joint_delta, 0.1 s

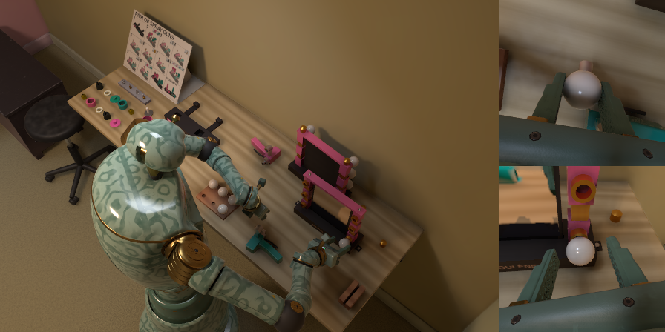R joints 66 48 -103 95 -11 -43 -80, 586 -222 94, 86 22 -45, 37 -89 28, 56. L joints 49 11 -77 108 82 -139 -23, 376 20 93, 28 13 -95, 39 -92 -1, 38. Torso joints 368. Base. Camera 26 -815 1641, 21 55 -81, 92 -40 -3

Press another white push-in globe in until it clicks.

R499500500499498501501500 L512438466393355561441462 B500500500
